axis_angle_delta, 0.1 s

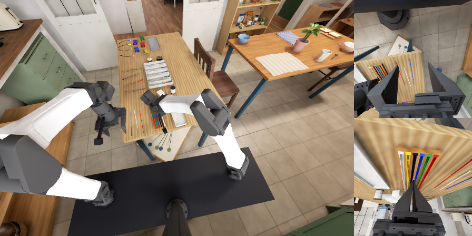R 455 38 44, 56 12 -82, -16 99 3, 2. L 312 236 161, 2 2 -100, -3 100 2, 75. Camera 22 -12 692, 52 -9 -85, -17 -99 0

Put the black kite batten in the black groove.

right position: -0.3 -0.3 -0.9; rotation: -0.62 0.74 -0.26 1.9; gripper: 0.0
left rotation: 0.18 -0.59 -0.79 0.1
